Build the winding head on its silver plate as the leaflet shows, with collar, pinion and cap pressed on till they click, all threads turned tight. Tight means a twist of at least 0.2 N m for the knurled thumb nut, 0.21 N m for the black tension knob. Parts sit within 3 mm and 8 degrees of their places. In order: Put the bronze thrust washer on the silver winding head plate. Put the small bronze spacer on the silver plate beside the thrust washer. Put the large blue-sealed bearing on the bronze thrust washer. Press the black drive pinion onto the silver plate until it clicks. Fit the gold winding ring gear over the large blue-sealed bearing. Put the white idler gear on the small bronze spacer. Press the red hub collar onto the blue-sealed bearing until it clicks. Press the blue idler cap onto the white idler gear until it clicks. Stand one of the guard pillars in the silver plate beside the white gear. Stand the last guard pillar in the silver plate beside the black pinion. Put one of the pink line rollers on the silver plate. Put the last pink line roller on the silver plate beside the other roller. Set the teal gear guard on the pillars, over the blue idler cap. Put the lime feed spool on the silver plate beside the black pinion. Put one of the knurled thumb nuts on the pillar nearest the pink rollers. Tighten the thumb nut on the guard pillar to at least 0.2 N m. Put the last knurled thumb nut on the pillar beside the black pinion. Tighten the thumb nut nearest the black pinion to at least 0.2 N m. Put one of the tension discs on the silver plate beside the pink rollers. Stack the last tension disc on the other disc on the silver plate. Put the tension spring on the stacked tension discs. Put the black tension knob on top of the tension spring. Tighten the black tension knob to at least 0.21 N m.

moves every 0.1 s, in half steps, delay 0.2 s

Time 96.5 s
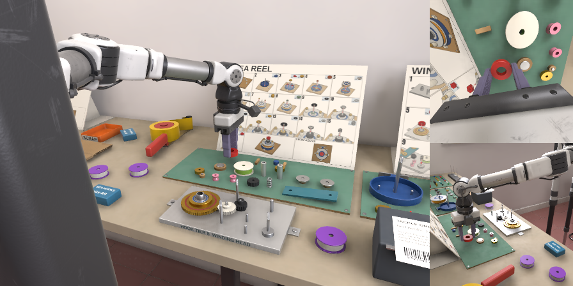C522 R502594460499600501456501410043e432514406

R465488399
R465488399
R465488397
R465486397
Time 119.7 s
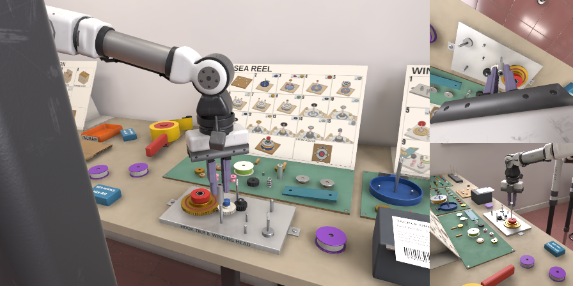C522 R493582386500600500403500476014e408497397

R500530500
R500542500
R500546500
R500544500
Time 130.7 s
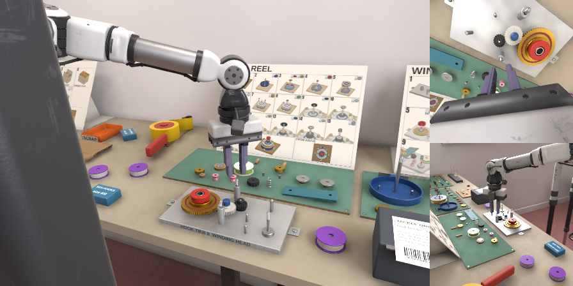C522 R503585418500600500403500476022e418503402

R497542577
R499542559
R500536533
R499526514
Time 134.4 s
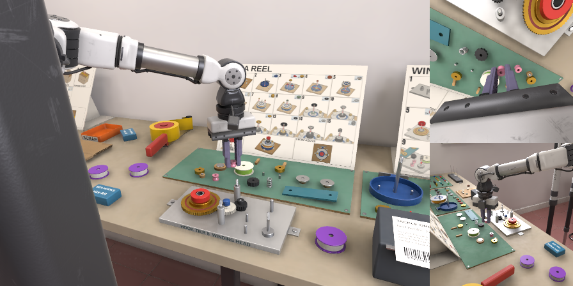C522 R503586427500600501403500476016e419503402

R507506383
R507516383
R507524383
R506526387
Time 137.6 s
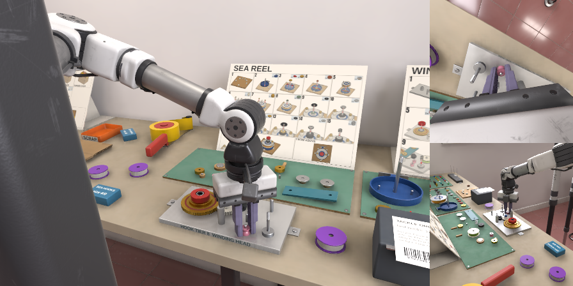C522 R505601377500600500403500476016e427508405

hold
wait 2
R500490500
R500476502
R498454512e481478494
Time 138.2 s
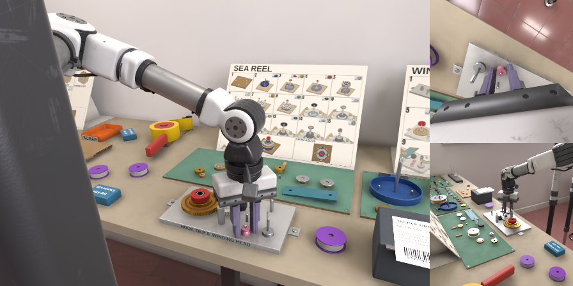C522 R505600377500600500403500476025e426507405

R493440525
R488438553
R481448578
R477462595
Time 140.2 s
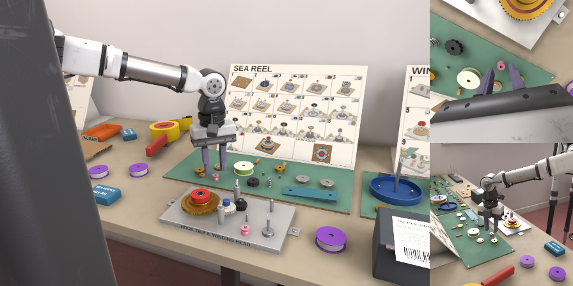C522 R491596436499600500403499476032e413510401

R502512500
R502524500
R500530500
R500528500
R500518500
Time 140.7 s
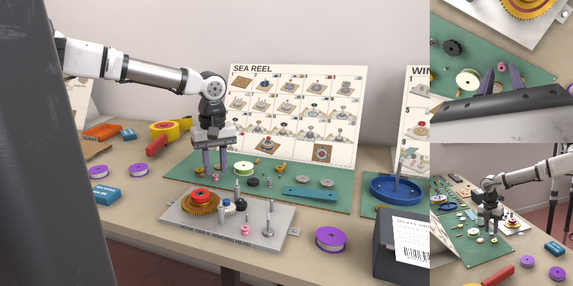C522 R491599436499600500403499476032e413512402

R500508500
hold
hold
R500500500500500500468
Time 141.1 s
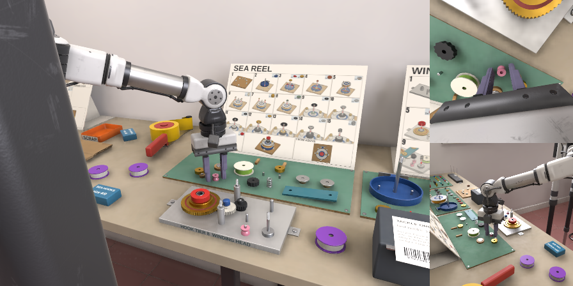C522 R491603436500600500403499476032e414513402

hold
hold
hold
hold
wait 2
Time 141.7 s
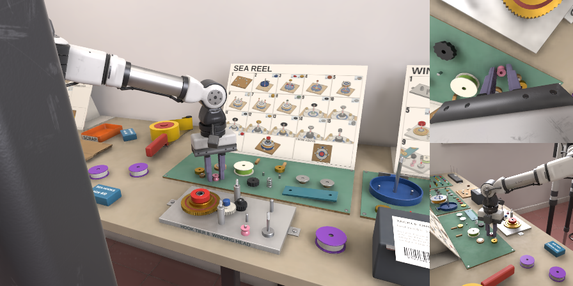C522 R491603436500600500403499476017e414513402

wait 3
R500488500
R500474498
R504452489
R510436471
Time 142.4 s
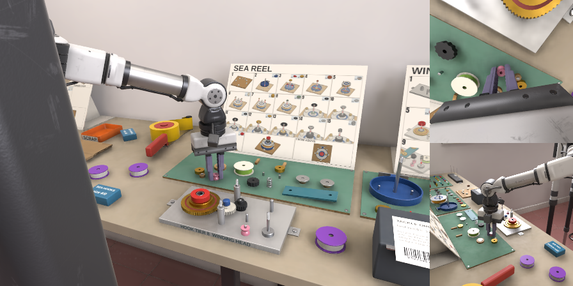C522 R491600436500600500403500476016e413512402

R519434445
R526446420
R531462404
R532472398
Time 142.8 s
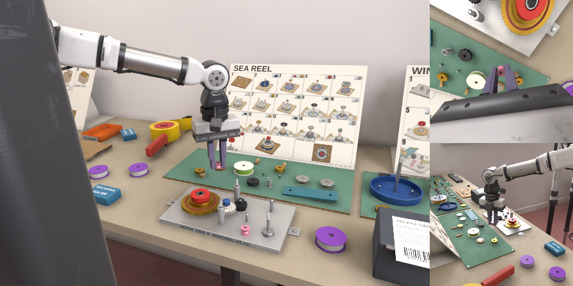C522 R494588426500600500403500476016e412504400

R535480395
R535488395
R535500395
R532514400
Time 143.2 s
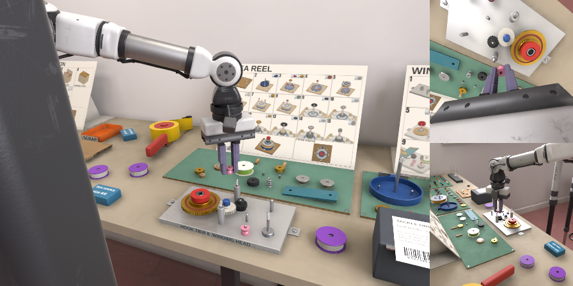C522 R501584405499600500403500476016e415499401

R526536420
R518554442
R510550469
R504536491
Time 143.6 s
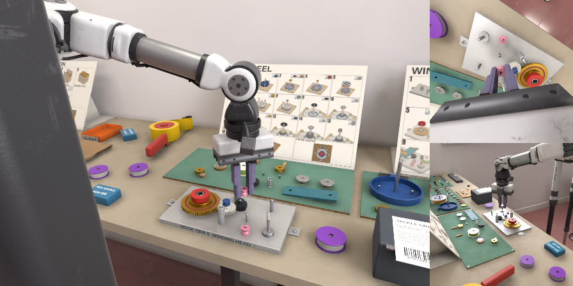C522 R507591387499600500403499476016e423502403

R500518500
hold
hold
hold
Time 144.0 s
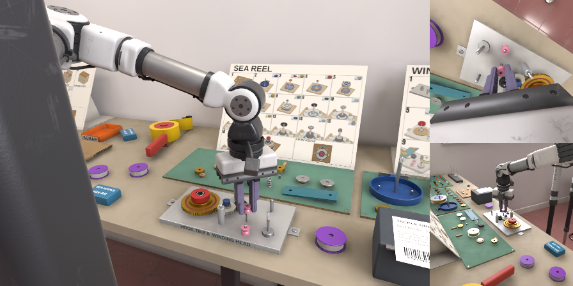C522 R507595387500600500403500476016e425504404

R500500500
R500502500
R500506500
R500510500
R500512500
R500512500
R500512500
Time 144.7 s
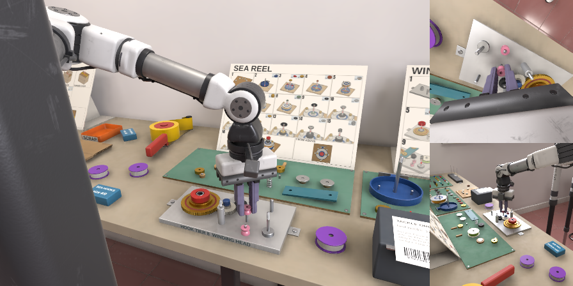C522 R507596387500600500403500476016e425505404

R500512500
R500512500
R500512500
R500512500
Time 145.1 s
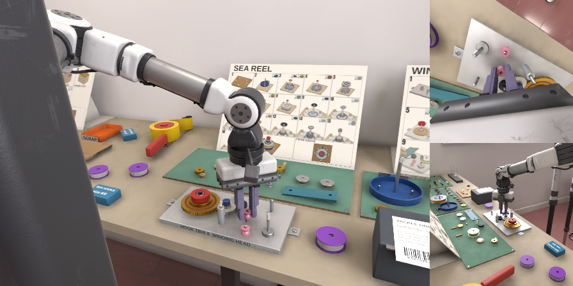C522 R507599387500600500403500476016e425507405

R500512500
R500508500
hold
hold
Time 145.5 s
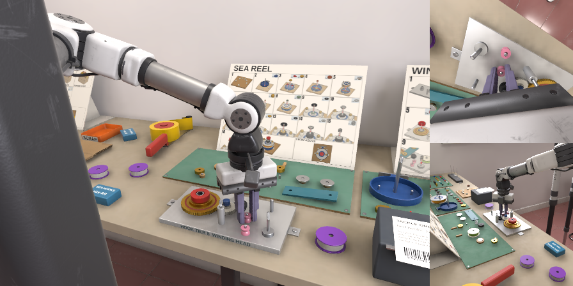C522 R507601387500600500403500476016e426508405

R500500500500500500510
R500500500500500500509
hold
hold
hold
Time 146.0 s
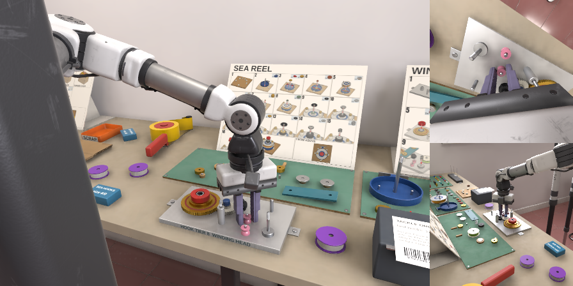C522 R507601387500600500403500476025e426508405

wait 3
R500488500
R500474500500498500500
R507450505500492500500
R520438512500484500500
R549454532500472500500
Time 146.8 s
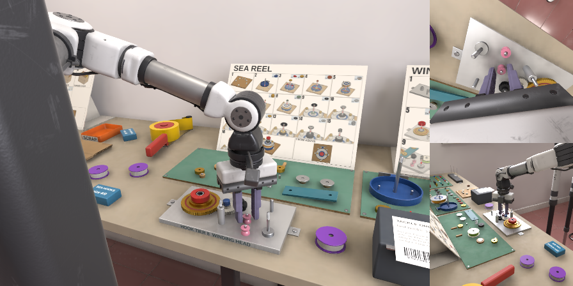C522 R507598387500600500403500475025e425505404

R578482550500460500500
R594504559500450500500
R596512560500444500529
R594514559500442500500
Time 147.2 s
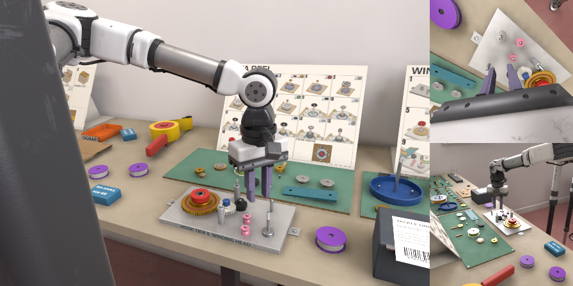C522 R521590396500600500413500450025e436504406

R594514559500442500500
R587516556500444500500
R574518549502448498500
R549522532502456498500
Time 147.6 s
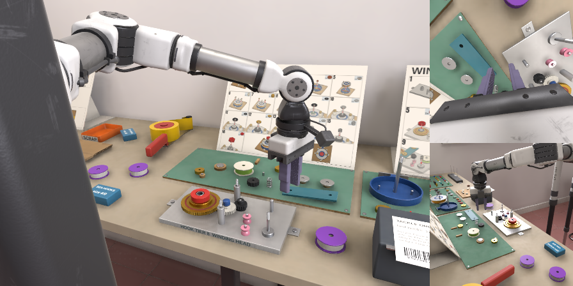C522 R540593408499600499440499420053e454510406

R523522517502466498500
R507516505502480500500
hold
hold
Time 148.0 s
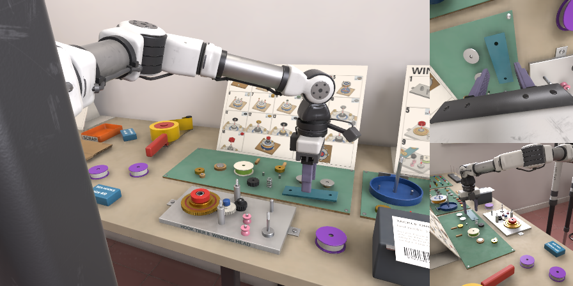C522 R546597412500600500462500408054e461513405

hold
R500504498500504498500
R501510496500508498500
R501520494500508500500
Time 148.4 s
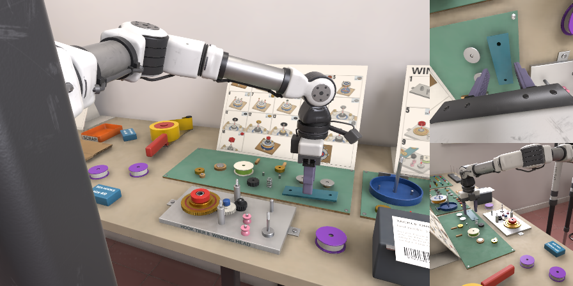C522 R547597412500600501461501408054e461513405

R501526496500506500500
R500524498
R500516500
R500508500
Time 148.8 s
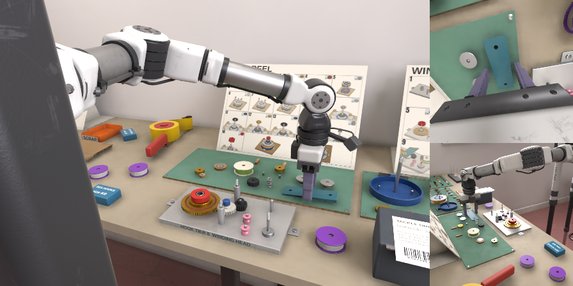C522 R547602411500600501457501410054e461515405

hold
R500500500
R500500500500500500460
R500500500500500500460
R500500500500500500460
hold
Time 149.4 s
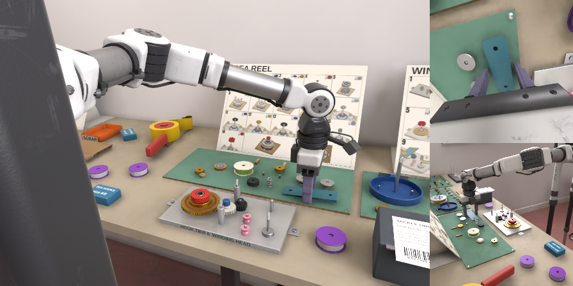C522 R547603411500600501457501410054e461516405

R500500500500500500460
R500500500500500500490
R500500500500500500490
R500500500500500500490
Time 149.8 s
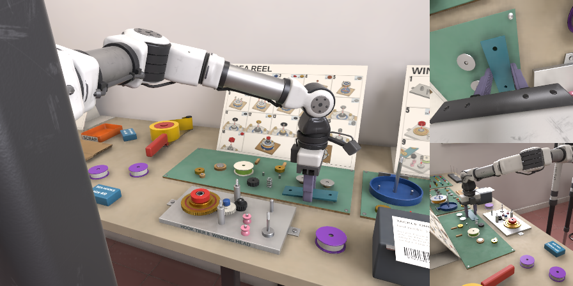C522 R547603411500600501457501410039e461516405

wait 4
R500490500
R498478500500502500500
R488460498500518500500
R473450491500536500500
R448448484500554500500
R423456479500564502500
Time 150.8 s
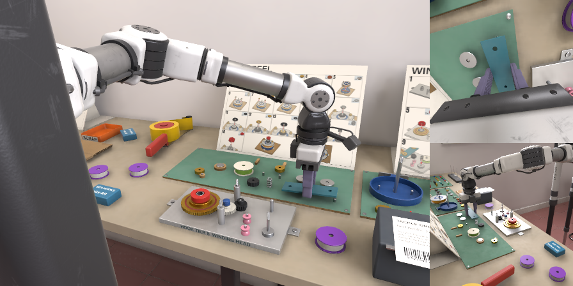C522 R545597411500600501450501413039e458512405

R409468476498572502500
R405476473498576502500
R404478471500580502500
R404478471500580500500
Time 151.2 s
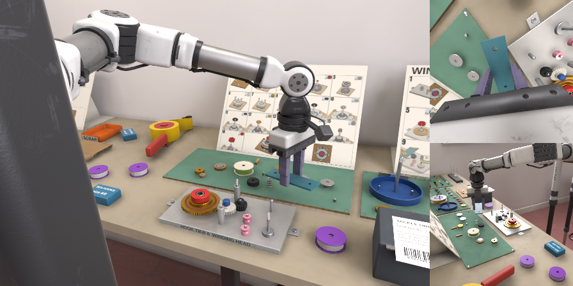C522 R527589406500600500413500451039e441505406

R404478471500580500500
R405480473498578502500
R415486475500572502500
R431494480500566502500
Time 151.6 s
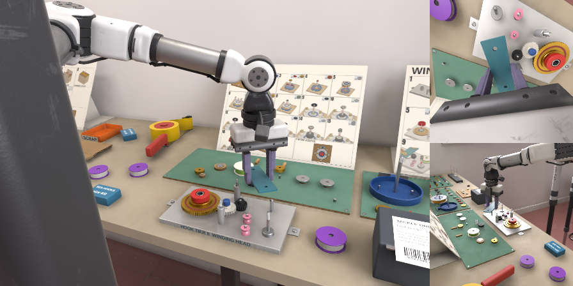C522 R510585400500600501400500498039e421501403

R458506488500552502500
R483516495500536502500
R498514500500520500500
R500506500
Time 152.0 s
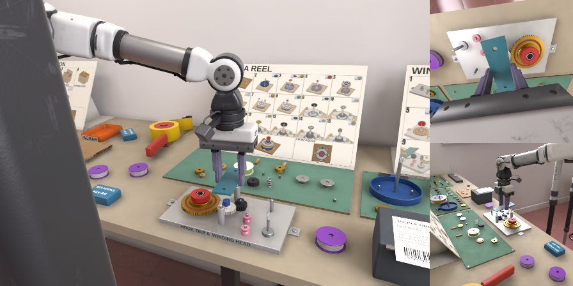C522 R498585397499600500409499541039e412501400

hold
hold
hold
R502502500500498500500
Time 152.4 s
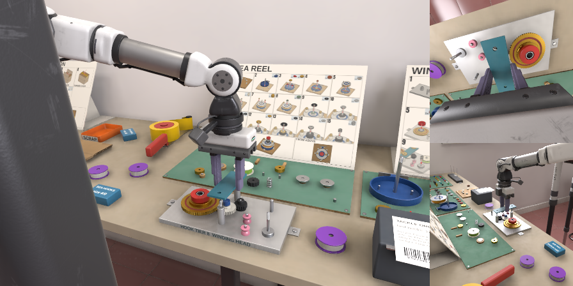C522 R498586397499600500410499544039e412501400

R502504500
R500508500500498500500
R500510500
R500512500
R500512500
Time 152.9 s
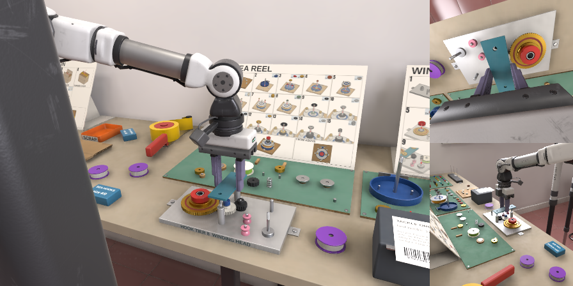C522 R498587397499600500410499543039e413502400

R500512498
R500512498
R500512498
R498512500
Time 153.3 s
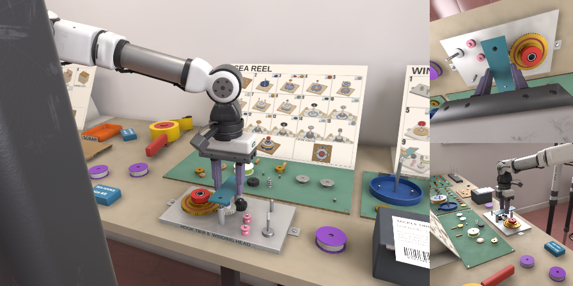C522 R498589397500600501410499543039e413503401

R498508500
hold
R500500500
hold
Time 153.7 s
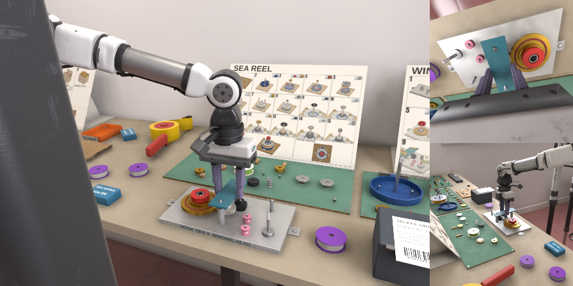C522 R498591397500600501410500543039e413504401

hold
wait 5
R498502498
hold
hold
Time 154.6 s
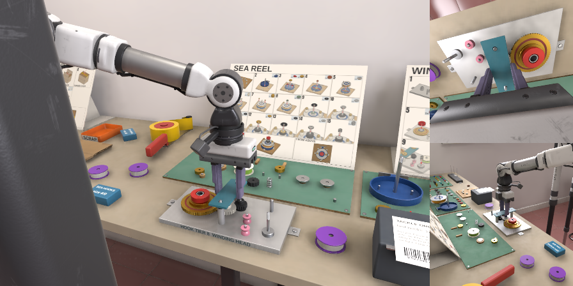C522 R498591397500600500410499543039e413504401

hold
R500502498
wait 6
R500502500
hold
R498502500
R498502498
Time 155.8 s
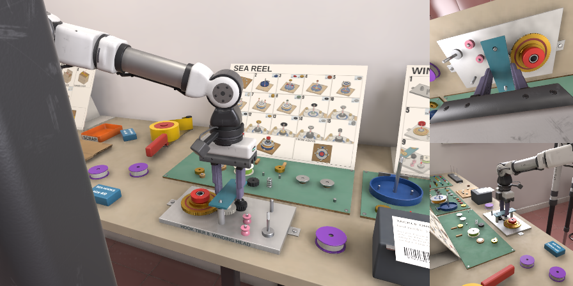C522 R498591397500600501410499543039e413504401

hold
R499500496
hold
hold
R501500496
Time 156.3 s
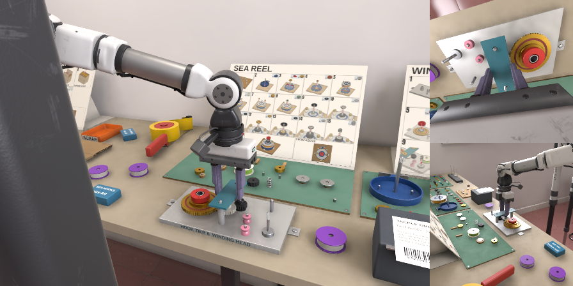C522 R499591397500600501410499543039e413504401

hold
hold
R500498498
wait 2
R500500498498500500510
R500500498498500500508
hold
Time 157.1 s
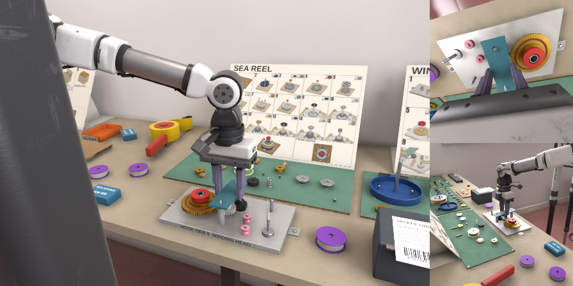C522 R499591397499600500410499543039e413504401

hold
hold
hold
hold
